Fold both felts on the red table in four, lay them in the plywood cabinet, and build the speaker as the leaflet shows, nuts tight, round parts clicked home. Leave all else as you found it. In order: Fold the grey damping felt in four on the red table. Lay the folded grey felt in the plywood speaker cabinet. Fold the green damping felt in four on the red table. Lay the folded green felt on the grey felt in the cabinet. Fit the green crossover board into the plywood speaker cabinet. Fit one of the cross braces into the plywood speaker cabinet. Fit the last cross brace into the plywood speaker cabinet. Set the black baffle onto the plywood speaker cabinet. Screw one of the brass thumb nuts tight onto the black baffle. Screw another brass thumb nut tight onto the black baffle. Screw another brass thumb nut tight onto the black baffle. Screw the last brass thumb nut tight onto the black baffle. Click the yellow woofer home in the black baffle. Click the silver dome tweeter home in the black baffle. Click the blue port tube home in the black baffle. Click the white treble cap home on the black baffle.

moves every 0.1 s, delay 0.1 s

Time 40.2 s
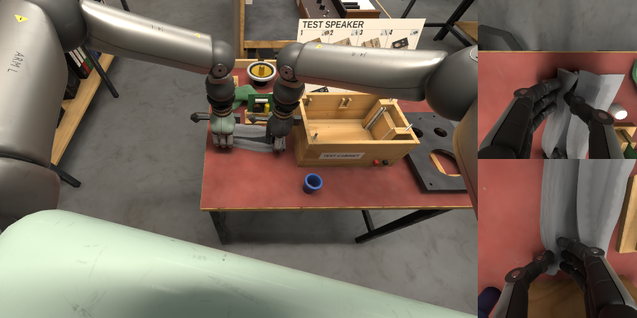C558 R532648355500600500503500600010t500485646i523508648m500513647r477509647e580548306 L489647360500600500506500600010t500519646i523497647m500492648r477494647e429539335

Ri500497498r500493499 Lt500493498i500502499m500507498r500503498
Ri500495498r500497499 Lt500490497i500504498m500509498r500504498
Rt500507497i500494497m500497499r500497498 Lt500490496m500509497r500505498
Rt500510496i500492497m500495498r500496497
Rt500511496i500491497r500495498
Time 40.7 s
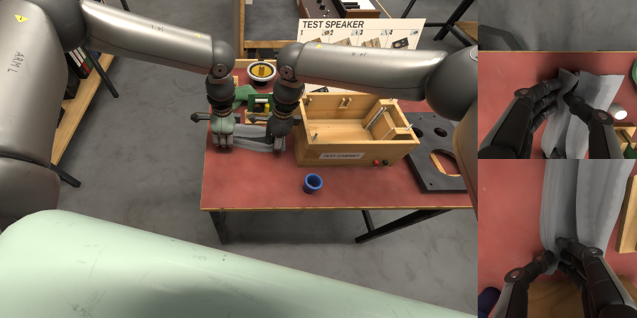C558 R532648355500600500503500600008t500486645i523506648m500512647r477504646e580548306 L489647360500600500506500600008t500518645i523498646m500492648r477496646e429539334

Ri500492497 Lt500491497
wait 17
R501497498t500511495i500492496m500494498r500497498 L499497499t500489496i500505498m500510496r500504498
R501491498t500518492i500488495m500491497r500493497 L499492499t500483493i500508496m500513494r500508496
R502484498t500521489i500486494m500488496r500492496 L499485499t500479490i500509495m500515493r500510495e500489498
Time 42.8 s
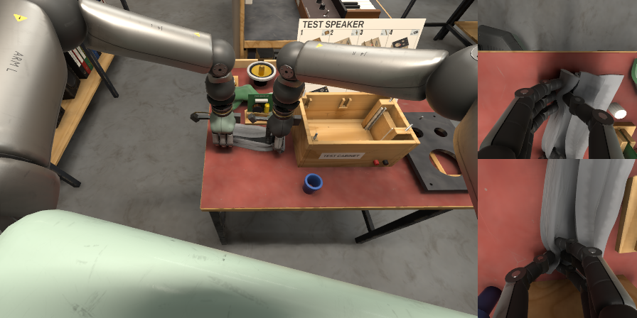C558 R532647355500600500503500600006t500487645i523505647m500512646r477502645e580548306 L489646359500600500506500600007t500517645i523499646m500492648r477496646e429539334

R502479499 L500479499
R502476500t500520489e499484499 L500476499
R502476500r500494497e496479499 L499476499
R502476501m500487495e496478498 L499477500m500516493
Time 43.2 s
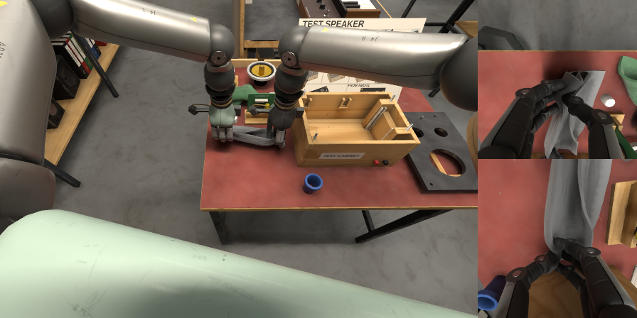C558 R532639355500600500503500600005t500490644i523503647m500512647r477500645e580543305 L489638359500600500507500600005t500515644i523501645m500492648r477498645e428534333

R502476501t500519490e497483498 L499478500
R502476501e497485498 L499477500
R502477502e496482497 L499476500
R502477502e493479497 L499476501
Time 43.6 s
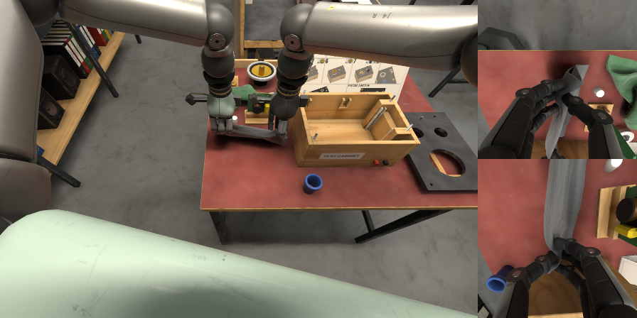C558 R532629356500600500503500600005t500490644i523503647m500513647r477500645e580535304 L489628359500600500507500600005t500515644i523501645m500492648r477498645e427528331

R502476503e493482497 L498477501
R502476503e494486497 L498477502
R502478503 L498478502
R503481503 L499481502
